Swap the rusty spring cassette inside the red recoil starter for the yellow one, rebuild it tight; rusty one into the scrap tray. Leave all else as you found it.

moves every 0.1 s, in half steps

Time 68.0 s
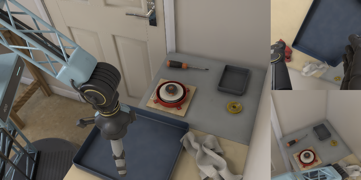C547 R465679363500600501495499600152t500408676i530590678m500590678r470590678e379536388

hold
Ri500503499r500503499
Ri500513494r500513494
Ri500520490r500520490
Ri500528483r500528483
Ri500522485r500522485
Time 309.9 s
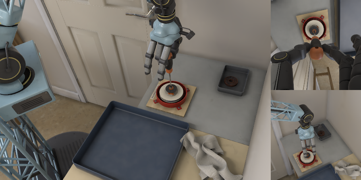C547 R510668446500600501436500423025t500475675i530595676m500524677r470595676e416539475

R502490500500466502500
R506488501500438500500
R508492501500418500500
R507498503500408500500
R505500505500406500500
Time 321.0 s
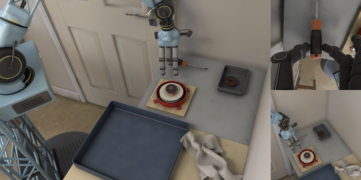C547 R516716497507600496474498404027t500474676i530596676m500525678r470596675e429564503

R493538505493500515500i500502499
R495530503489500514500i500502499r500502499
R498520502490500510500
R500512500493500507500
R500504500
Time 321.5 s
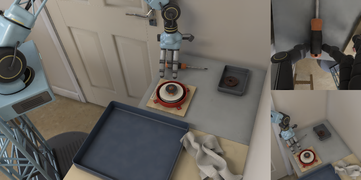C547 R515722497497599489474488404027t500474676i530598675m500525678r470599674e433574509

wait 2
R500500500
Rt500504499i500501499m500494498r500501500
Rt500501500i500501500m500498500r500501500
Rt500499500i500499500m500501500r500499500
Ri500499500r500499500
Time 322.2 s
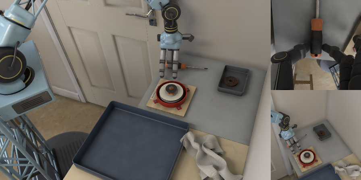C547 R515722497497599489474488404029t500473676i530599674m500526678r470599674e433574509

Rt500499500m500501500
Rt500499500m500501500
Rt500496500m500503500
Rt500492500i500509496m500506500r500509496
Rt500492500i500518490m500506500r500514492
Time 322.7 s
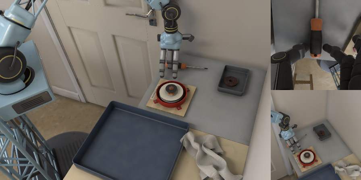C547 R515723497497599489474488404036t500470676i530600674m500529678r470601673e433574509

Ri500519488r500516490
Ri500515489r500516489
Ri500510492r500512491
Ri500507494r500508494
Rr500503497
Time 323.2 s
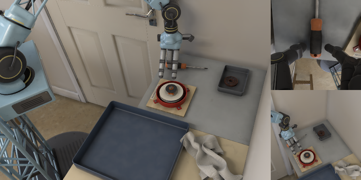C547 R515723497497599489474488404046t500464676i530622659m500533678r470621660e433574509

Rr500504496
Rr500502498
Ri500501499
hold
R500494500
R500484500
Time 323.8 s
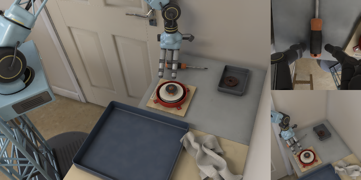C547 R515722497497599489474488404046t500464676i530624657m500533678r470625657e433574509

R498470498
R497460493
R494446487
R490434478
R484426466
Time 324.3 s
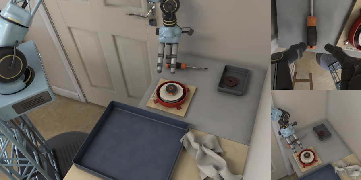C547 R514710495497599489474488404046t500464676i530624657m500533678r470625657e428566506

R480428457
R481434458
R483444462
R487460473
R491474482
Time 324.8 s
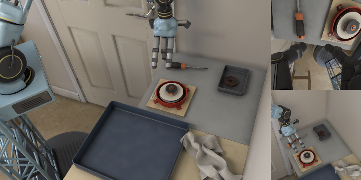C547 R509694485498599489474489404046t500464676i530625657m500533678r470625657e420554499

R498488491
hold
hold
hold
hold
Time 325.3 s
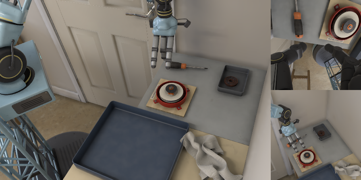C547 R509693484497599489474488404046t500464676i530625657m500533678r470625657e420553498

hold
hold
hold
hold
hold
